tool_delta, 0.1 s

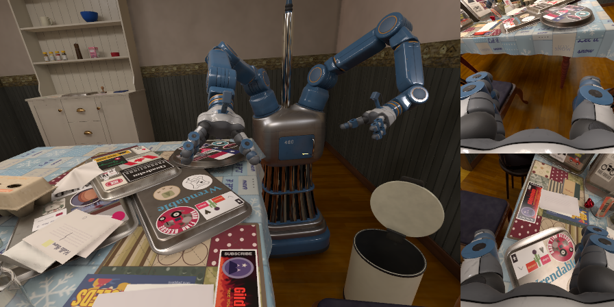R -31 174 425, -2 62 -79, -98 -17 -10, 115, tips 0 -72 116, 15 70 117, -15 70 117. L 439 233 735, -89 38 -24, -21 12 97, 115, tips 0 72 116, 15 -71 117, -15 -71 117. Camera 1092, -2 38 93, 100 6 0

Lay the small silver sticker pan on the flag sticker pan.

R487497511t500500500i500500500m500500500 L483503506500500500500
